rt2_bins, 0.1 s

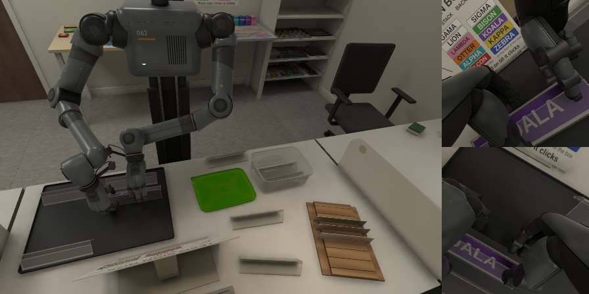R 457 -224 39, -59 14 -79, 81 8 -59, 28, tips 16 23 123, 25 64 124, 6 70 124, -13 41 61. L 454 -140 44, 6 1 -100, -99 -9 -6, 60, tips 17 15 121, 25 -62 125, 6 -62 125, -14 -62 121. Base. Camera 1032 29 814, -71 18 -68, 18 98 7

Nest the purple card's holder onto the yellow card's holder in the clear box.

0 128 128 128 128 128 128 221 128 128 128 128 128 128 128 128 128 128 128 128 128 127 124 128 130 126 96 128 128 128 128 128 128 128 128 128 128 128 128 128 128 128
